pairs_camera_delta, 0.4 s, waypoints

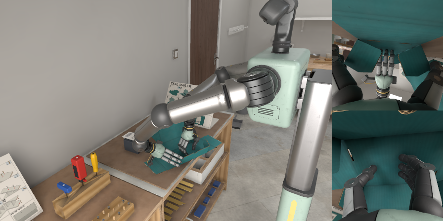R 139 239 1446, 2 91 41, -83 24 -50, 50, tips 0 -35 145, 23 33 146, 0 33 147, -23 33 147. L 27 251 1372, 70 32 64, -56 -30 77, 126, tips 0 102 125, 23 -102 129, 0 -100 130, -23 -102 129. Base. Camera 1654, -3 -92 -40

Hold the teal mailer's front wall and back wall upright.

R: position x=+2 y=+13 z=+7 rotation rx=-0.1 ry=-0.4 rz=+0.7 grip=+2 thumb thumb_x=+0 thumb_y=-2 thumb_z=+1 index index_x=+0 index_y=+8 index_z=+1 middle middle_x=+0 middle_y=+0 middle_z=+0 ring ring_x=+0 ring_y=+0 ring_z=+0 | L: position x=-2 y=+8 z=+8 rotation rx=-1.7 ry=+0.3 rz=-0.5 thumb thumb_x=+0 thumb_y=+1 thumb_z=-1 index index_x=+0 index_y=+0 index_z=+0 middle middle_x=+0 middle_y=-2 middle_z=-1 ring ring_x=+0 ring_y=-1 ring_z=+0 | base forward=+0 left=+0 turn_left=+0.0
